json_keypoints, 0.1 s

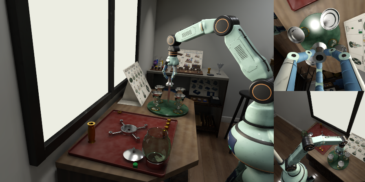R 478 -311 236, 0 -1 -100, 63 -78 1, 28, tips 0 -21 146, 19 10 146, -21 12 146. Base. Camera 352 1048 562, 25 -92 -31, -96 -27 4
{"arm": {"points": [478.2, -309.7, 356.1, 463.3, -291.9, 235.9, 493.6, -329.5, 236.3], "thumb": [0.0, -21.0, 145.7], "index": [19.1, 10.5, 145.8], "middle": [-20.7, 11.5, 145.8]}, "base": [0.0, 0.0, 0.000]}

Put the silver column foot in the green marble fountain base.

{"arm": {"points": [478.1, -309.6, 347.1, 467.9, -297.6, 226.9, 489.1, -323.9, 227.2], "thumb": [0.0, -10.5, 141.2], "index": [3.1, 2.5, 137.8], "middle": [-5.7, 2.5, 137.8]}, "base": [0.1, 0.2, 0.000]}
